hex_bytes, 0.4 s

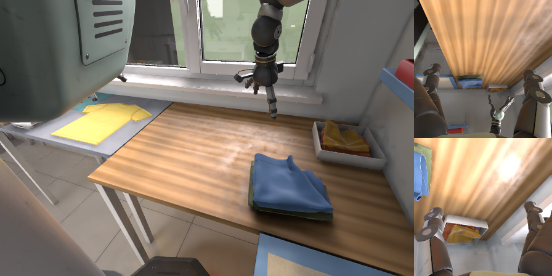R 187 290 618, 14 97 21, -21 -17 96, 126, tips 0 -75 145, 23 103 129, 0 74 147, -23 98 133. L -350 215 635, 45 89 -8, 32 -7 95, 126, tips 0 75 145, 23 -103 129, 0 -74 147, -23 -103 129. Base. Camera 482, -3 58 82, 100 5 0

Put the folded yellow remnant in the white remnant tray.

AAB81974979A82071E0008008008008008008008008008008008008007826E16FA8076FD7FE000800800800800800800800800800800800800800800800
